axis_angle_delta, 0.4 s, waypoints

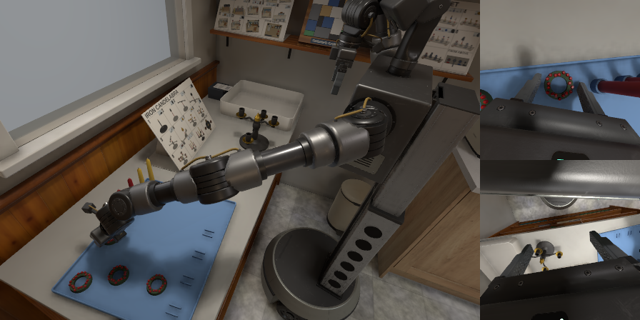R 210 15 462, 0 0 -100, -26 97 0, 110. L 638 680 24, 50 -2 -87, -4 -100 0, 70. Base. Camera 73 863 766, 37 -67 -64, -84 -54 8

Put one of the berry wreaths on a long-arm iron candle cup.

right position: 0.0 0.0 0.0
left position: 0.0 0.0 0.0; rotation: 0.29 -0.89 0.36 0.1; gripper: 4.5
base: 0.0 0.0 0.0
